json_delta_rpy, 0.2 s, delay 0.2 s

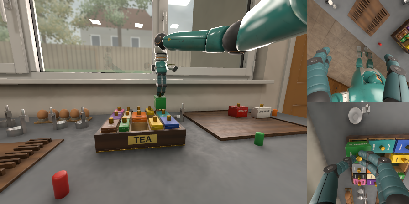R 541 -501 160, 5 -2 -100, -80 59 -6, 3, tips 0 -11 145, 12 9 146, -12 9 147. L 486 145 415, 0 0 -100, 0 -100 0, 126, tips 0 75 145, 12 -74 147, -12 -74 147. Base. Head -46 9. Camera 165 -67 205, 69 -71 -16, -72 -70 0

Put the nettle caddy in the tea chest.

{"right": {"position": {"x": 0.0, "y": 0.0, "z": -10.4}, "grip": 0.00}}
